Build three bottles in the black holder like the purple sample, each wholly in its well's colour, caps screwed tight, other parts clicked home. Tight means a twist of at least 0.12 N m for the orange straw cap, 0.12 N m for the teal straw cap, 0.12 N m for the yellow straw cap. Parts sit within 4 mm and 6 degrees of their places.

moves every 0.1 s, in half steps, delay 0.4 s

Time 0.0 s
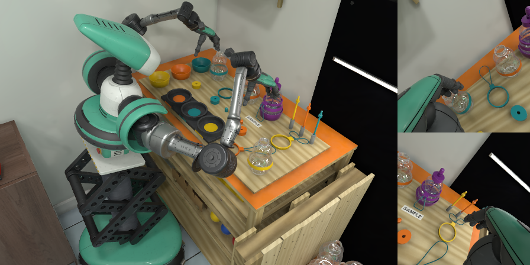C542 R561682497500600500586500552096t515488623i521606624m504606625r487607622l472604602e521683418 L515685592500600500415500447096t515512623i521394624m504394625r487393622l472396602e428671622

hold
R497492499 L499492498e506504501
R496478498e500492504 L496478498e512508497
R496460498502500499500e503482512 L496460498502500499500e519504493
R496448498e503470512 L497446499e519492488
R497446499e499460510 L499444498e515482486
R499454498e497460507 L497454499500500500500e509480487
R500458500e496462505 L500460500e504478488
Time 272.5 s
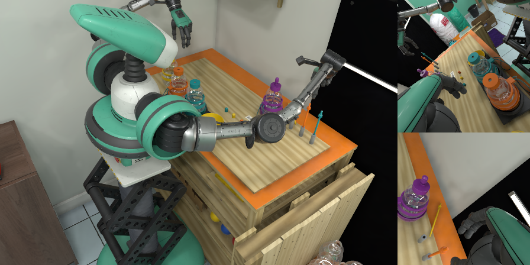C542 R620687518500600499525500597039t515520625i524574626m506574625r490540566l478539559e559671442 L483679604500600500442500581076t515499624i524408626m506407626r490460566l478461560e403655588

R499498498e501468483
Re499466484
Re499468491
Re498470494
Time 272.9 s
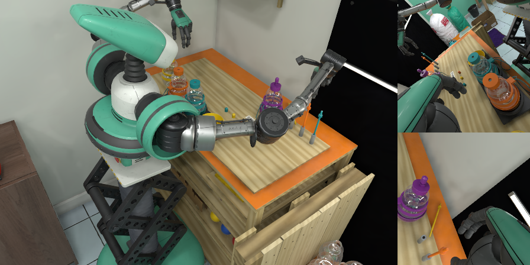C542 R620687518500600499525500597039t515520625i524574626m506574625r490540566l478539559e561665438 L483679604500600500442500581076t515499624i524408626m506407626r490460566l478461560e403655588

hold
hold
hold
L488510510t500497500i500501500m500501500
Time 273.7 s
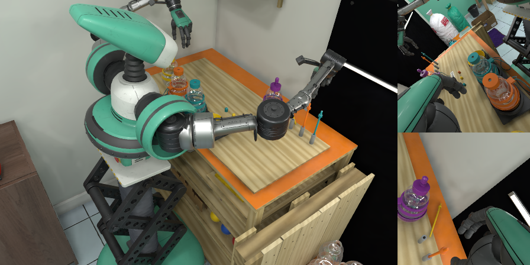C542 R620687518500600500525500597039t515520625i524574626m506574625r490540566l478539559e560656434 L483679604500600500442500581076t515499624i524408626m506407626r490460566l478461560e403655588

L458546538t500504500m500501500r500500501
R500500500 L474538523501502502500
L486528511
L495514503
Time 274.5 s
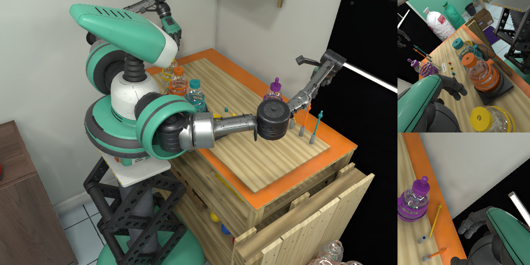C542 R620687518500600500525500597039t515520625i524574626m506574625r490540566l478539559e560656434 L469694616500600500442500582067t515494624i524412626m506412625r490460566l479461560e397660587

hold
L502498499
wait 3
L500518500
L499534498500498500500
L499544498
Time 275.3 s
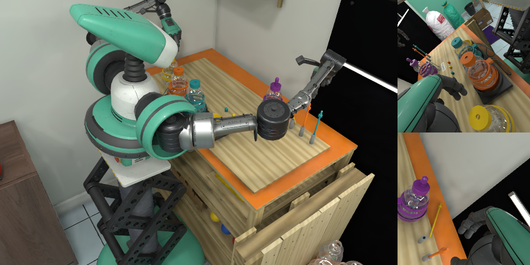C542 R620687518500600500525500597039t515520625i524574626m506574625r490540566l478539559e560656434 L469695616500600500442500582068t515495624i524412626m506412625r490460566l479461560e397660587

L497540499
L498534501
L498530501
L500524500
L499518498
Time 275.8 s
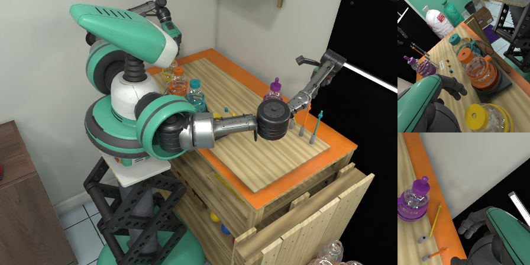C542 R620687518500600500525500597039t515520625i524574626m506574625r490540566l478539559e560656434 L469699616500600500442500581068t515495624i524412626m506412625r490460566l479461560e396661586

hold
L500502500
hold
hold
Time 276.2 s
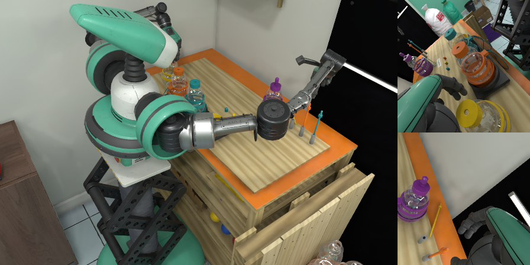C542 R620687518500600500525500597039t515520625i524574626m506574625r490540566l478539559e560656434 L469707616500600500442500581068t515495624i524412626m506412625r490460566l479461560e395662586

hold
Lt500495500i500504500m500505500
hold
Lt500495500i500504500m500505500
Lt500495500i500504500m501505500
Li500504500m501505500
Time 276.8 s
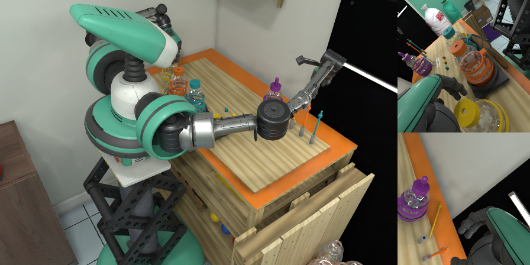C542 R620687518500600500525500597039t515520625i524574626m506574625r490540566l478539559e560656434 L469708616500600500442500581067t515495624i524412626m506412625r490460566l479461560e395662586

Lt500496500i500505500m500505500
Lt500496500i500505500m500505500
Lt500496500i500505500m500505500
Lt500496500i500506500m500505500
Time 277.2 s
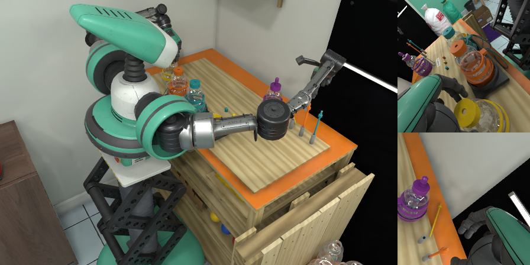C542 R620687518500600500525500597039t515520625i524574626m506574625r490540566l478539559e560656434 L469708616500600500442500581054t515488624i524418626m506419625r490460566l479461560e395662586

Lt500496500i500506500m500505500
Lt500501500i500506500m499500500
Lt500499500i500501500m500501500
Lt501479496i499509498m500509497r500500498l500500499
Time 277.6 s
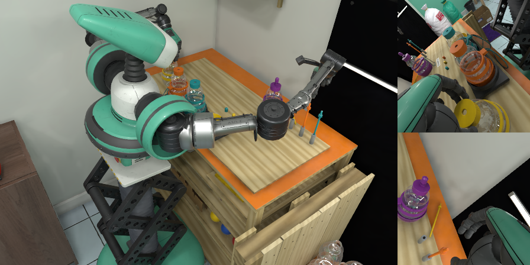C542 R620687518500600500525500597039t515520625i524574626m506574625r490540566l478539559e560656434 L469708616500600500442500581043t515483624i524424626m507426625r490460566l479461560e395662586

Lt504460487i498518495m500518493r500500497l500500497
Lr500500497
Lt503463487i497520494m499519493r500500497l501500497
Lr500500497
Lr500500497l501499498
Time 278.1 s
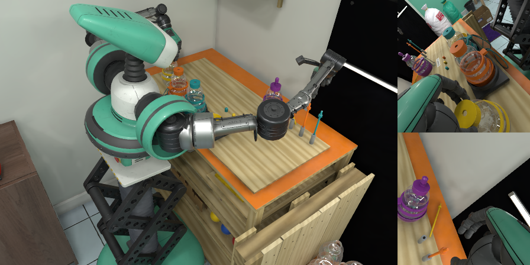C542 R620687518500600500525500597039t515520625i524574626m506574625r490540566l478539559e560656434 L469708616500600500442500581041t515483624i524428626m506427625r490460566l479461560e395662586

Lr500500497l500500498
hold
Lr500499497l500500498
L502496499
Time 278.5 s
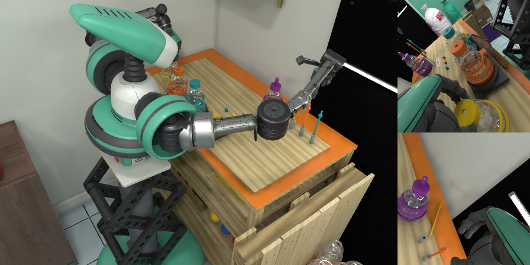C542 R620687518500600500525500597039t515520625i524574626m506574625r490540566l478539559e560656434 L469708616500600500442500581036t515480624i524428626m506428625r490460562l479461556e395662586

L504482500
L510466501500496500500r500499499l500499499
L531456500500488500500
L554454499500478500500
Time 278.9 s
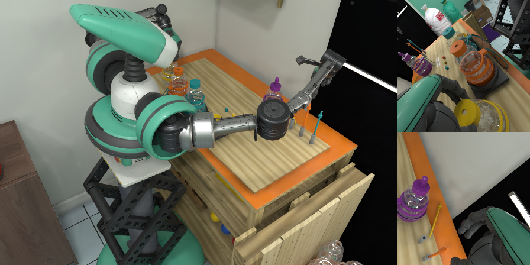C542 R620687518500600500525500597039t515520625i524574626m506574625r490540566l478539559e560656434 L469708616500600500442500581036t515480624i523428626m505428625r490459558l479461553e395662586

L579460498500468500500r499499499l500499499
L597468496500462500500t503459484i498523493m500521492e539480513
Re501498502 L604474493501458497500t504454480i498526491m500524490r500499499e544478510
L605474491501456497500t505450477i497528490m500526489l500499500e543478508
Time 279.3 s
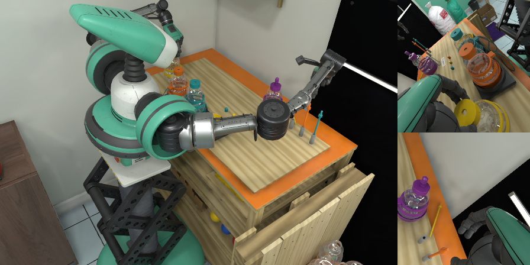C542 R620687518500600500525500597039t515520625i524574626m506574625r490540566l478539559e560656434 L473701616500600500437500578036t515480624i523428626m505428625r490458557l478460552e397661587

L600478479502456499500
L599476466502456499500t507450476
L592480447502456499500i495526491
L584480435502456499500
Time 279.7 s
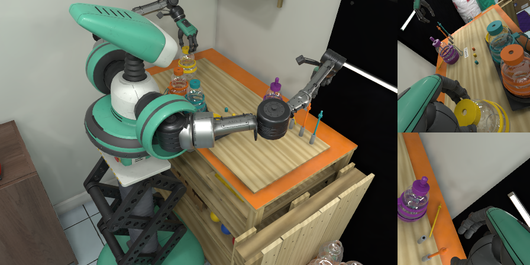C542 R620687518500600500525500597039t515520625i524574626m506574625r490540566l478539559e560656434 L493695616500600500419500559036t515480624i525429625m507428625r490457556l478459551e405657589

L579482427501458497500e525472498
L578484425499458498500
L578484425500458500500
L577484423500456500500
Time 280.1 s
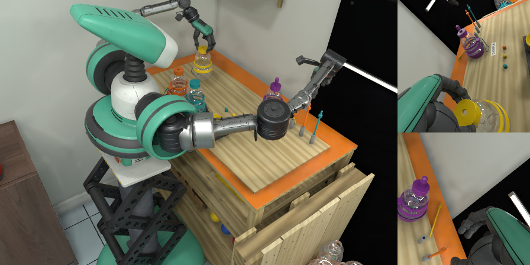C542 R620687518500600500525500597039t515520625i524574626m506574625r490540566l478539559e560656434 L512691608499600500405499532036t514480624i525429625m508428625r490457556l478458551e413654590

L569484419502456499500
L560486411501454497500t509450476i496527490e556454484
L548488404499454498500e557450478
L539490400499454498500e563448472
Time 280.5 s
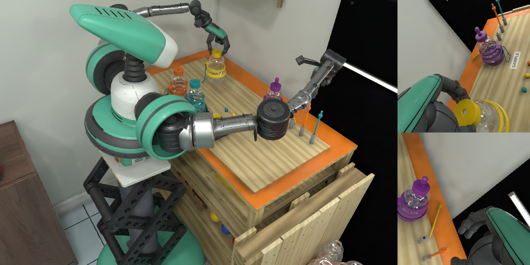C542 R620687518500600500525500597039t515520625i524574626m506574625r490540566l478539559e560656434 L526688595499600500400499506036t514480624i525429625m508428625r490457556l478458551e420648590

L535492398500454500500e570450465
L534492396500454500500e578448455
L532492397500454500500
L528490398499454498500
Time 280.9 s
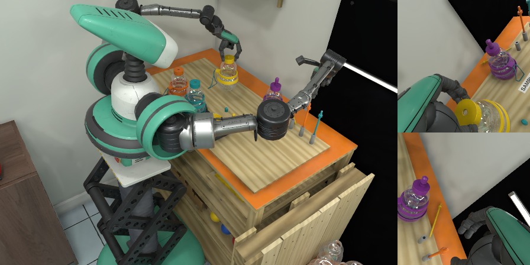C542 R620687518500600500525500597039t515520625i524574626m506574625r490540566l478539559e560656434 L540685575500600500404500472036t517480624i525429625m508429625r490457556l478458551e432640587

L502494402500452500500
L472494411500450500500e546458442
L444494422500452500500e522458453
L423496430500452500500e509462461
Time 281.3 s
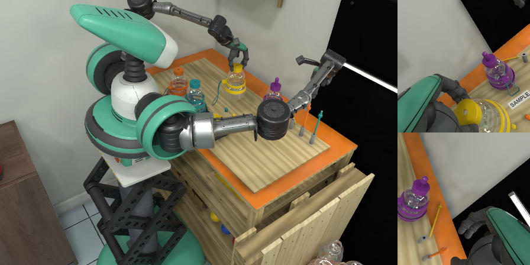C542 R620687518500600500525500597039t515520625i524574626m506574625r490540566l478539559e560656434 L547683555500600501418500443036t518480624i525429625m508429625r490457556l478458551e447630579

L412500435498454501500e505468464
L413506441498456501500t503450475
L425520455498464501500
L441534473498476501500
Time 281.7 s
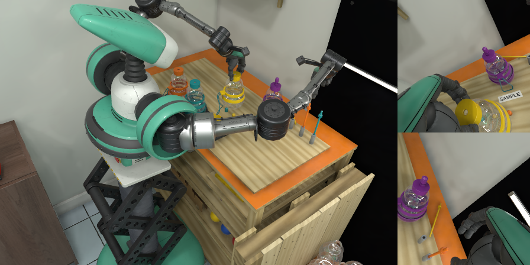C542 R620687518500600500525500597039t515520625i524574626m506574625r490540566l478539559e560656434 L540682537500600501441501419036t518480624i525429625m508429625r490457556l478458551e457621567

L462538488499488503500
L479532497499494503500
L491518501
hold
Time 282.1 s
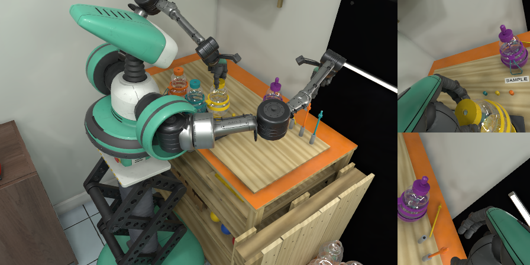C542 R620687518500600500525500597039t515520625i524574626m506574625r490540566l478539559e560656434 L524685526501600501466501406036t517480624i525429625m508429625r490457556l478458551e458616561

L500500500498500501500
hold
hold
hold
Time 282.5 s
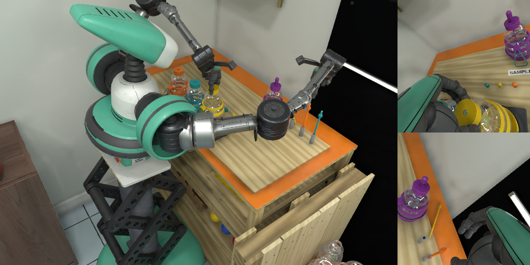C542 R620687518500600500525500597039t515520625i524574626m506574625r490540566l478539559e560656434 L520690526500600501470501405036t517480624i525429625m508429625r490457556l478458551e459617561

hold
hold
hold
hold
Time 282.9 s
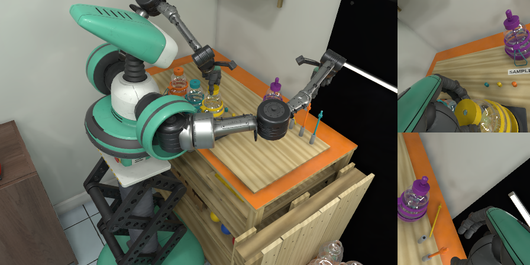C542 R620687518500600500525500597039t515520625i524574626m506574625r490540566l478539559e560656434 L520690526500600500470500405036t517480624i525429625m508429625r490457556l478458551e459617562

hold
hold
hold
hold
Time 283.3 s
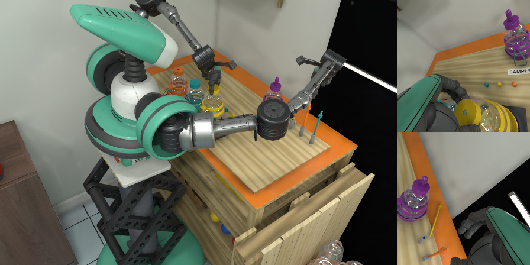C542 R620687518500600500525500597039t515520625i524574626m506574625r490540566l478539559e560656434 L521690526500600500470500405036t517480624i525429625m508429625r490457556l478458551e459617562

hold
hold
hold
hold
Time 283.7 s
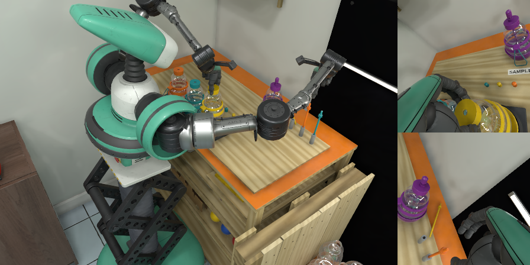C542 R620687518500600500525500597039t515520625i524574626m506574625r490540566l478539559e560656434 L521690526500600500470500405036t517480624i525429625m508429625r490457556l478458551e459617562

hold
hold
hold
hold
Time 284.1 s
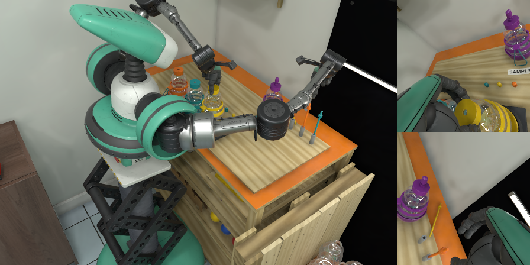C542 R620687518500600500525500597039t515520625i524574626m506574625r490540566l478539559e560656434 L521690526500600500470500405036t517480624i525429625m508429625r490457556l478458551e459617562

hold
hold
hold
hold
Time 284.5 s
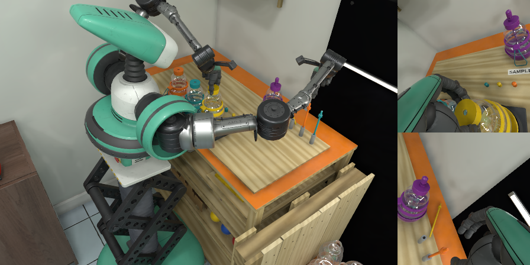C542 R620687518500600500525500597039t515520625i524574626m506574625r490540566l478539559e560656434 L521690526500600500470500405036t517480624i525429625m508429625r490457556l478458551e459617562

hold
hold
hold
hold
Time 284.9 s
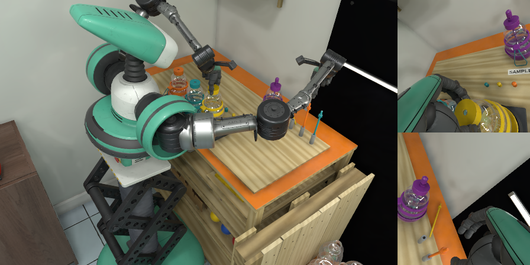C542 R620687518500600500525500597039t515520625i524574626m506574625r490540566l478539559e560656434 L521690526500600500470500405036t517480624i525429625m508429625r490457556l478458551e459617562

hold
L497508499
L497520499
L497532499
L497538499e512508497
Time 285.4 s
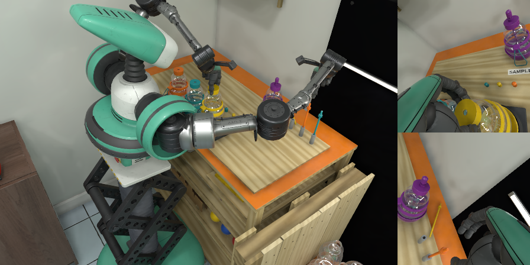C542 R620687518500600500525500597039t515520625i524574626m506574625r490540566l478539559e560656434 L521690526500600500470500405036t517480624i525429625m508429625r490457556l478458551e459617562

L497540499e514508496
L500536500e514508496
L500536500
L500540500
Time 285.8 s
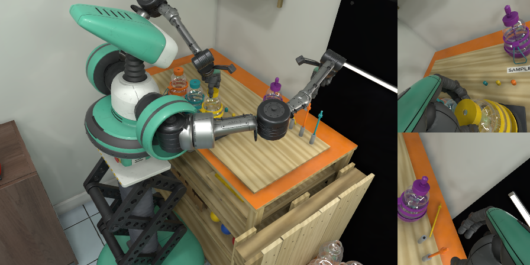C542 R620687518500600500525500597039t515520625i524574626m506574625r490540566l478539559e560656434 L520695525500600500470500405036t517480624i525429625m508429625r490457556l478458551e460618562

L499538498
L497542499
L496540498
hold
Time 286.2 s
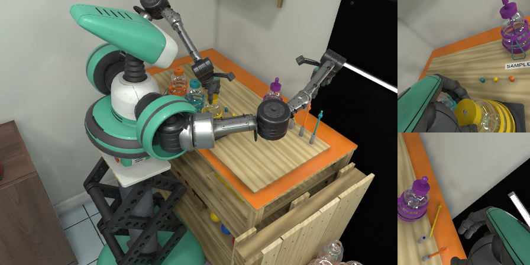C542 R620687518500600500525500597039t515520625i524574626m506574625r490540566l478539559e560656434 L520702526500600500470501405036t516480624i525429625m508429625r490457556l478458551e463620561

hold
hold
hold
L498534497
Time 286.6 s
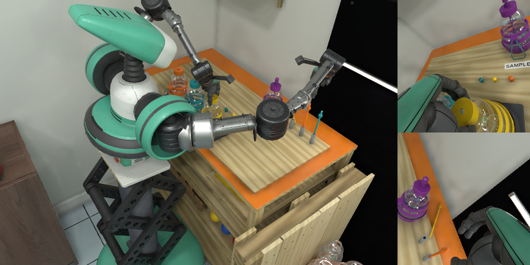C542 R619687518500600500525500597039t515520625i524574626m506574625r490540566l478539559e560656434 L520704526501600501470501405035t514480624i525430625m508429624r490457556l478458551e465621561

L498538497
L496538498
L496538498
hold
hold
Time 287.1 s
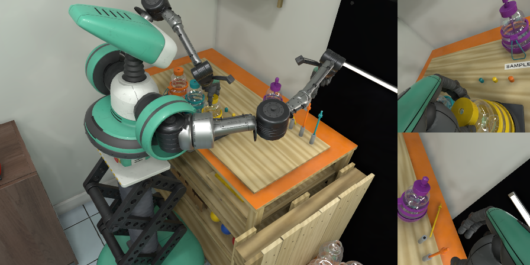C542 R619687517500600500525500597039t515520625i524574626m506574625r490540566l478539559e560656434 L521705526502600501470502405035t513480624i525430625m508429623r490457556l478458551e465621561

L496506498t508450477m497524492
L496480498
L499478498
hold
Lt505455482i498523493m502520492
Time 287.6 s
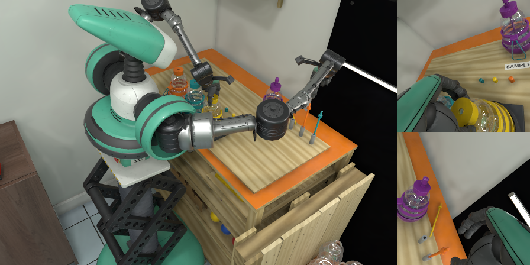C542 R619687517500600500525500597039t515520625i524574626m506574625r490540566l478539559e560656434 L521705526502600502470502405036t513480624i525430625m508429623r490457556l478458551e465622561

Lt503462487i498519495m502517494
hold
Lt503462487
hold
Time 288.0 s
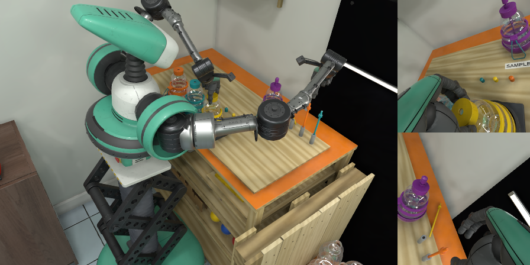C542 R620687518500600500525500597039t515520625i524574626m506574625r490540566l478539559e560656434 L520702526500600500470500405035t515480624i523430625m504430624r490457556l478458551e464621562

hold
hold
hold
L502498499506500501500
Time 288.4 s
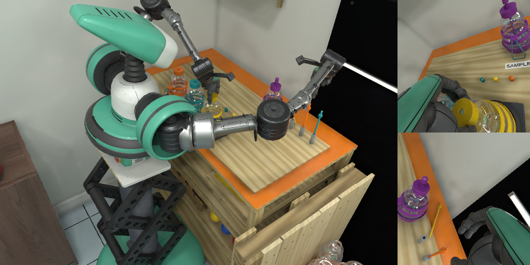C542 R620687518500600500525500597039t515520625i524574626m506574625r490540566l478539559e560656434 L520702525500600500470500405036t514481624i524430625m506430625r490457556l478458551e463621562

L503500498511500503500
L503504498511500503500
L502510499
L498522501t502462487e509502492
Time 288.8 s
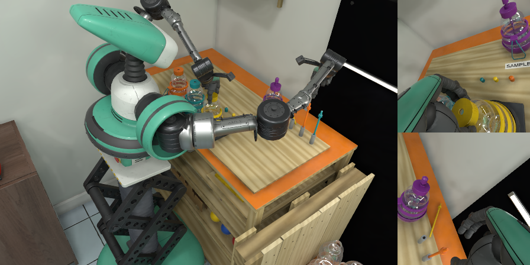C542 R620687518500600500525500597039t515520625i524574626m506574625r490540566l478539559e560656434 L520702526500600500470500405036t514481624i524430625m506430625r490457556l478458551e463621562

L498530501
L498528501
L497532499t506457484i497521493m500520492
L498532501t507453481i497524492m500522491
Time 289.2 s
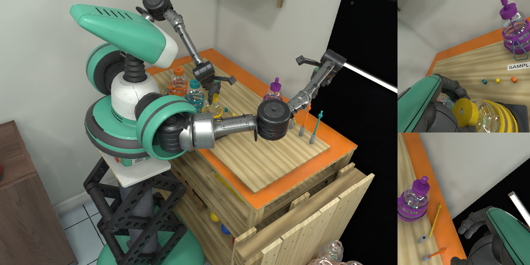C542 R620687517500600500525500597039t515520625i524574626m506574625r490540566l478539559e560656434 L521702525498600506470505405036t514481624i524430625m506430625r490457556l478458551e466620559

Lt508450477i497526491m499524491
hold
hold
L497532502i495524491
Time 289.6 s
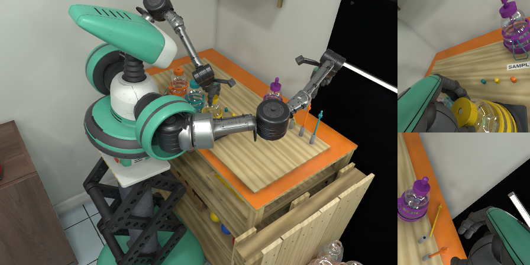C542 R619687517500600500525500597039t515520625i524574626m506574625r490540566l478539559e560656434 L521705526500600507470506405036t512481624i524430625m506429624r490457556l478458551e467621558

L497536502
hold
L495538503
hold
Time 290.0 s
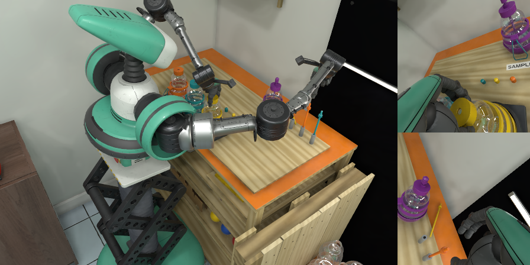C542 R619687517500600500525500597039t515520625i524574626m506574625r490540566l478539559e560656434 L521705525500600507470506405035t511480624i526432625m505430623r490457556l478458551e468621558

hold
R504520507 L495522503t505472493i498513497m501513497
R506538510 L495508503t500501500i500501500m500501500
R505544508 L497506502i500499500m500499500
R502532506 Lt499501500i500499500
R498514501 Lt500501500i500498500m500498500
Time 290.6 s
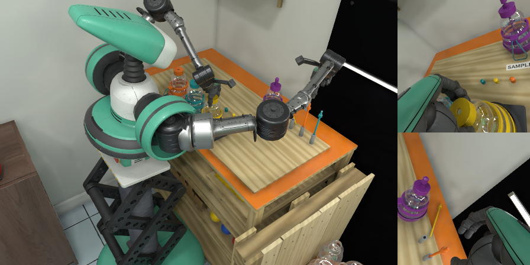C542 R619687517500600500525500597039t515520625i524574626m506574625r490540566l478539559e560656434 L521705525500600507470506405035t511480623i524431625m504429623r490457556l478458551e468621558

Lt500501500i500497500m500497500
Lt502507500i499490500m500490501r500500503l501502502
R500502500 L499502503t503513500i499487500m501486501r500501504l500501503
L499488503t504512500m501490501r500502507l501502505
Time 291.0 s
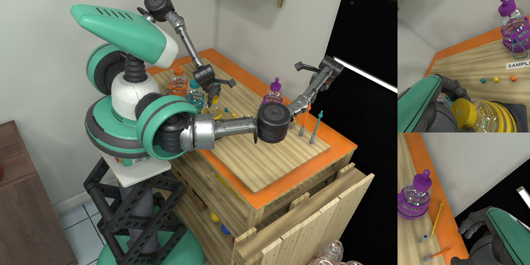C542 R620694519500600500525500597039t515520625i524574626m506574625r490540566l478539559e561659434 L521705526498600506470505405040t511484623i524429625m505428623r490457556l478458551e467621558

L500468500t503504501m501496501l500501504
L499446498t501498501m501501501r500499503
L499432503500502500500r500500502l500500502e467474504
L502430529500512500500t500497500m500501500r500500502e447478524
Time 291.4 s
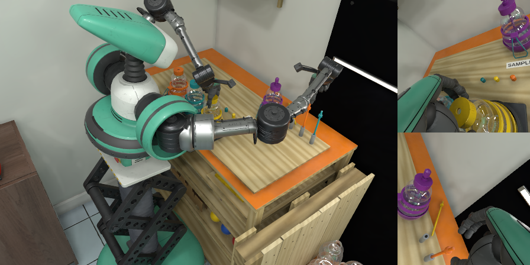C542 R620695519500600500525500597039t515520625i524574626m506574625r490540566l478539559e561659434 L520706525498600506470505405051t512488623i524422625m505421624r490457558l478459552e467621558

L505440561500526500500l501500502e427490549
L505464591497538499500r500501501
L507486609497546499500r500501501
L507502616497548499500
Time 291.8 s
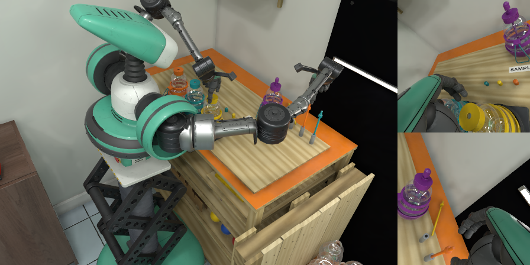C542 R620695518500600500525500597039t515520625i524574626m506574625r490540566l478539559e561660434 L521698526498600506470505405064t515494624i523415625m506415625r490458563l478460557e463618559

L507504616500550500500l500501501e397558569
L509504615500550500500e402560555
L509504615500550500500e411560542
L510504617498548501500e424562533
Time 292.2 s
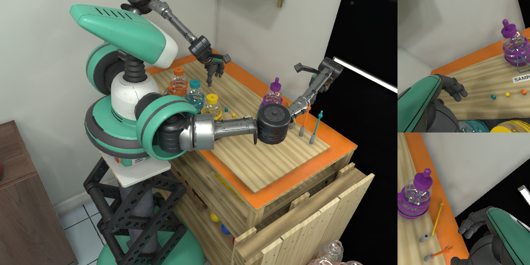C542 R620695518500600500525500597039t515520625i524574626m506574625r490540566l478539559e561659434 L522688542500600505448504415061t515492624i523415625m506415625r490460566l479460559e446620572

L508504618498550501500e439556524
L510506617497550499500e457552518
L510504617499550498500e474538512
L509504615500550500500
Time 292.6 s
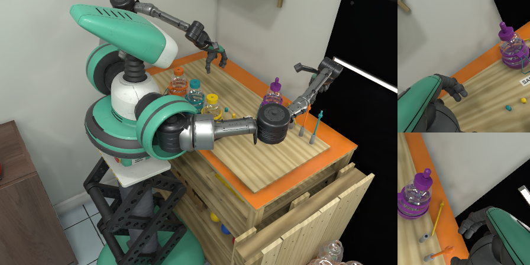C542 R620695518500600500525500597039t515520625i524574626m506574625r490540566l478539559e561660434 L524689565501600503422503438061t515492624i523415625m506415625r490460566l479461560e426632584

L509502615500550500500
L510504614500550500500
L509504612501550502500
L510504602501546502500
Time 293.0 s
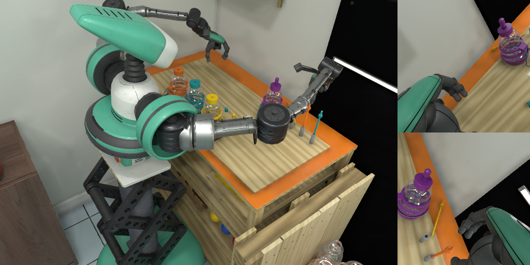C542 R620695519500600500525500597039t515520625i524574626m506574625r490540566l478539559e561660434 L525690589501600501405501468061t515492624i523415625m506415625r490460566l479461560e417642588

L509504589500540500500
L505502565502530499500
L502500544502520499500
L500498523
